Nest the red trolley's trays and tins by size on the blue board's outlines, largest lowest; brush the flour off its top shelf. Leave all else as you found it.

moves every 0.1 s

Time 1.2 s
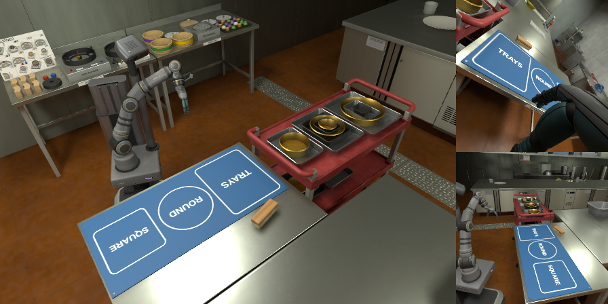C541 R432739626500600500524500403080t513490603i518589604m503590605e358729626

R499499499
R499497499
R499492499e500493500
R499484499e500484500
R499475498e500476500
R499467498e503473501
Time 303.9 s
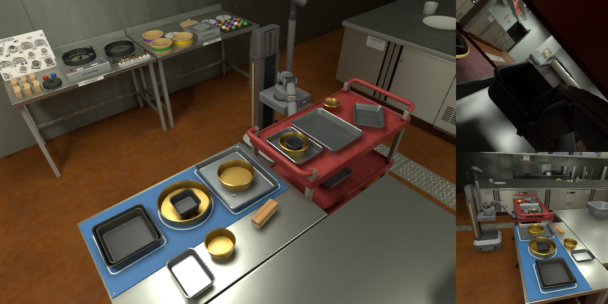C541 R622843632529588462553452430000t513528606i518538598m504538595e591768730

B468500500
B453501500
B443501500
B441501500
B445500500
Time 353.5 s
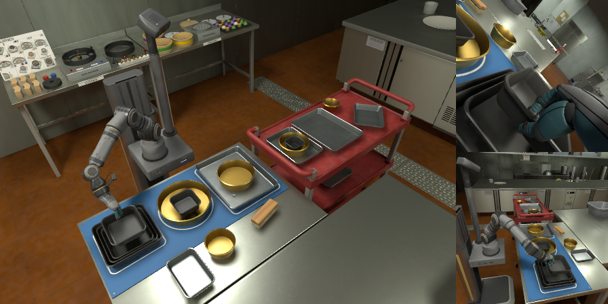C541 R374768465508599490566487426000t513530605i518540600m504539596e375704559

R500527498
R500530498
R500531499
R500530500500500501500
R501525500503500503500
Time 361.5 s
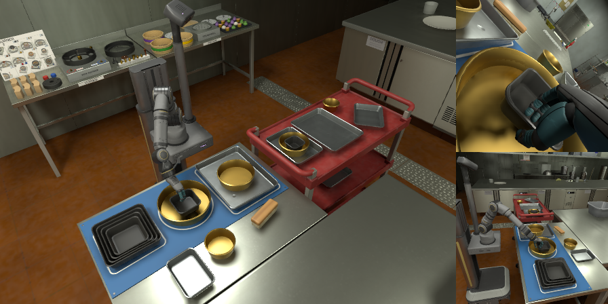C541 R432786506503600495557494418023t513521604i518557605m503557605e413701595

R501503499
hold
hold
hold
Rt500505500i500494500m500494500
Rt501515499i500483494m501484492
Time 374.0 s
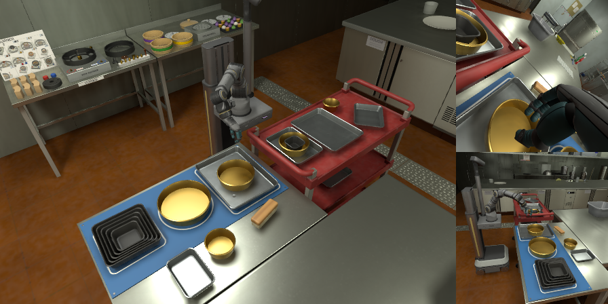C541 R501745564500600500559500419024t513521605i518558606m503557605e504705658

B498547500
B497541500
B498535500
B498528500
B499522500
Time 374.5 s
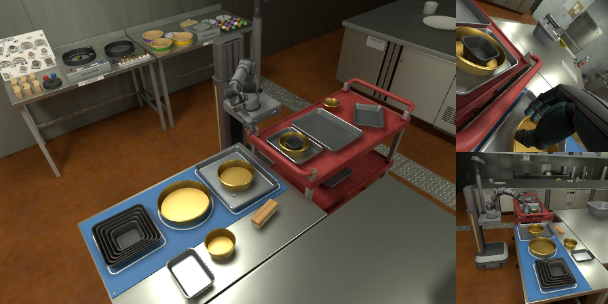C541 R515745575500600500559500419024t513521605i518558606m503557605e519705670

B499515500
B500508500
B500504500
B500506500
B499512500
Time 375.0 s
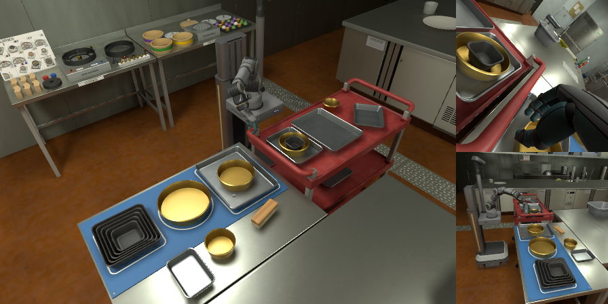C541 R520746578500600500559500419024t513521605i518558606m503557605e523705673

B499520500
B498527500
B498534500
B498540500
B498546500
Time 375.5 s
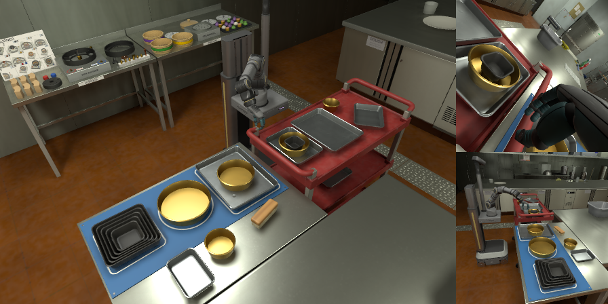C541 R531746587501600500559500419024t513521605i518558606m503557605e534705682

B497552501
B496557501
B496561500
B496565500
B496570500
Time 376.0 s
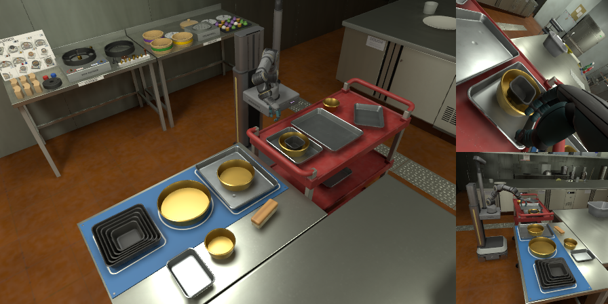C541 R553745605501600500559500419024t513521605i518558606m503557605e556705700

B496573500
B496576500
B496578500
B496579500
B496580500
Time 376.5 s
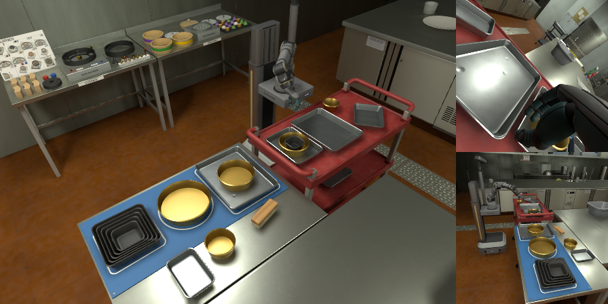C541 R583745629500600500559500419024t513521605i518558606m503557605e585705723

B495580500
B495581500
B495580500
B496578501
B496575501
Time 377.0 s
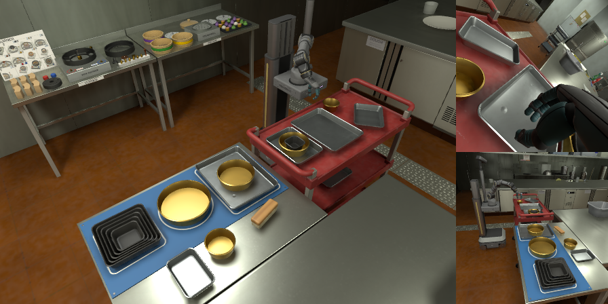C541 R614745654500600500559500419024t513521605i518558606m503557605e616705748

B496573500
B496570500
B496566500
B497561500
B497557500
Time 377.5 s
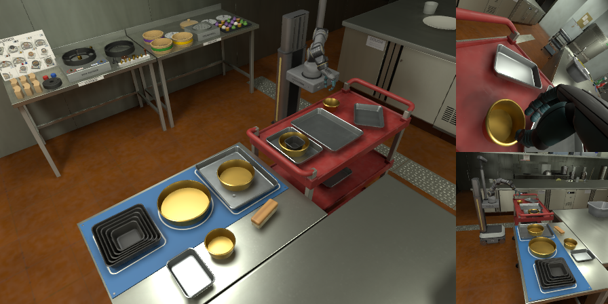C541 R640745675500600500559500419024t513521605i518558606m503557605e643705770

B497552500
B497546500
B498540500
B498533500
B498527500
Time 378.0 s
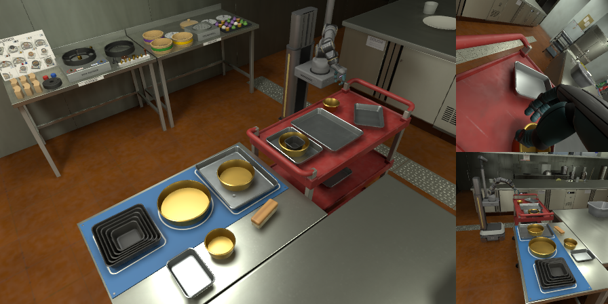C541 R656745688500600500559500419024t513521605i518558606m503557605e660705783

B499520500
B500514500
hold
hold
hold
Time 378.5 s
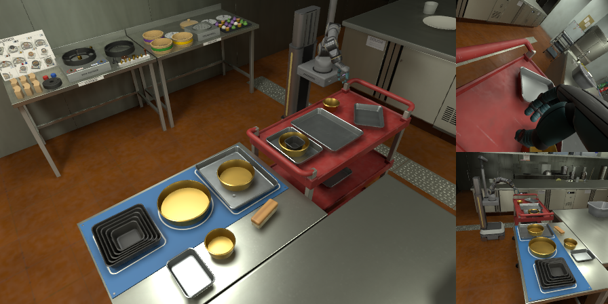C541 R662745693500600500559500419024t513521605i518558606m503557605e665705787

hold
hold
R493502509
R485504519
R472506534
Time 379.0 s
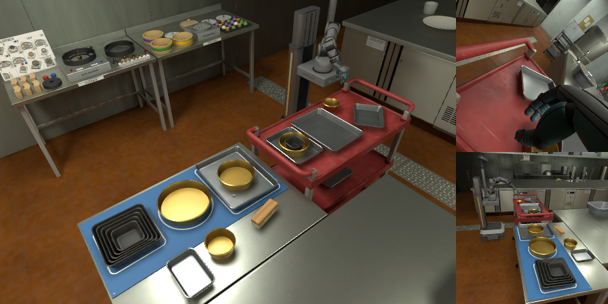C541 R661746694500600500559500419024t513521605i518558606m503557605e664704789

R463508546
R457514553500501500500
R456521555
R462536547499501500500
R470550537498500499500
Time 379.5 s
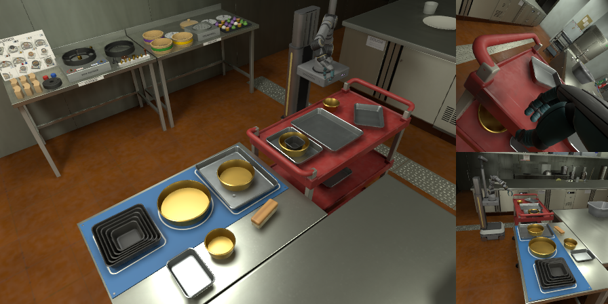C541 R647752713501600499558499419024t513521605i518558606m503557605e663696802

R481564522498500498500
R489572512497500498500
R495577504497500497500
R498578502497500497500
R499578500496500497500
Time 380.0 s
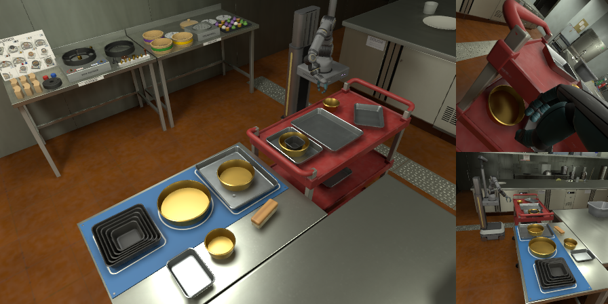C541 R642780718504600495558493419024t513521605i518558606m503557605e659698800

R499578500496501497500
R500578499496501498500
R501578497497501498500
R506575492497500498500
R511572485
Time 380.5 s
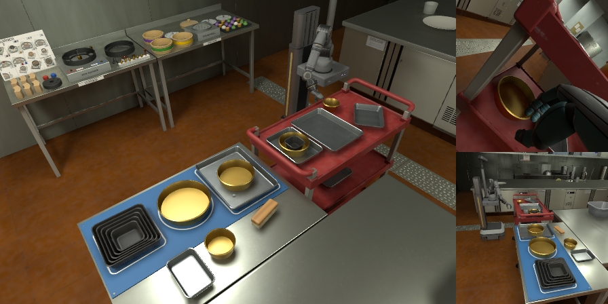C541 R642809717508599490558488419024t513521605i518558606m503557605e651708788

R518566477
R523560469500500501500
R529553463
R533547459501500502500
R534542456
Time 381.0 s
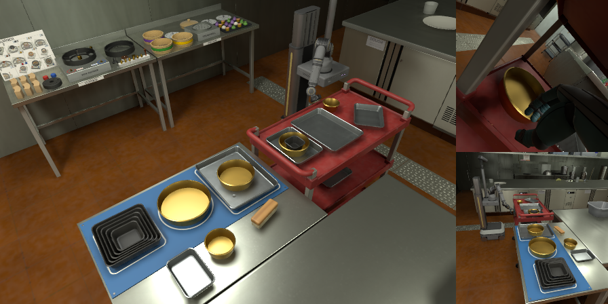C541 R651831705507599491558488419024t513521605i518558606m503557605e648724775

R535536456501501502500
R532528459501501501500
R528520464
R520512475
hold
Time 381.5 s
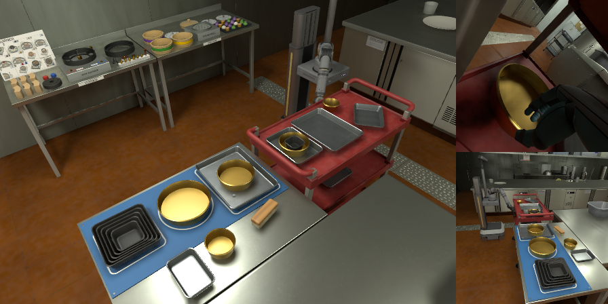C541 R661840691506600492558490419024t513521605i518558606m503557605e654739767

hold
hold
hold
hold
R501505496
R501511492500499501500
